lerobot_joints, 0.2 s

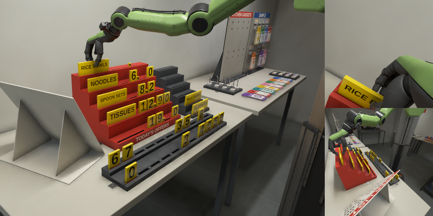R joints 40 27 49 -53 38, 667 -482 287, 14 -1 -99, 68 -73 11, 18, tips 15 30 124, 23 63 125, 6 63 125, -10 40 65. Torso joints 933. Base. Camera 574 618 526, -17 -92 -36, -99 15 7
{"j1.pos": 40.1, "j2.pos": 26.6, "j3.pos": 49.3, "j4.pos": -53.3, "j5.pos": 38.1, "grip.pos": 19, "thumb_x.pos": 14.9, "thumb_y.pos": 29.7, "thumb_z.pos": 124.5, "index_x.pos": 23.5, "index_y.pos": 63.0, "index_z.pos": 125.0, "middle_x.pos": 5.8, "middle_y.pos": 63.2, "middle_z.pos": 125.3, "ring_x.pos": -10.0, "ring_y.pos": 40.4, "ring_z.pos": 65.4, "t1.pos": 933.5, "forward.pos": 0.0, "left.pos": 0.0, "turn_left.pos": 0.0}

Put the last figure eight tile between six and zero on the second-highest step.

{"j1.pos": 39.0, "j2.pos": 27.3, "j3.pos": 54.7, "j4.pos": -57.5, "j5.pos": 38.2, "grip.pos": 19, "thumb_x.pos": 15.1, "thumb_y.pos": 29.9, "thumb_z.pos": 124.5, "index_x.pos": 23.5, "index_y.pos": 63.1, "index_z.pos": 124.9, "middle_x.pos": 5.8, "middle_y.pos": 63.1, "middle_z.pos": 125.2, "ring_x.pos": -10.0, "ring_y.pos": 40.8, "ring_z.pos": 65.2, "t1.pos": 933.4, "forward.pos": 0.0, "left.pos": 0.0, "turn_left.pos": 0.0}
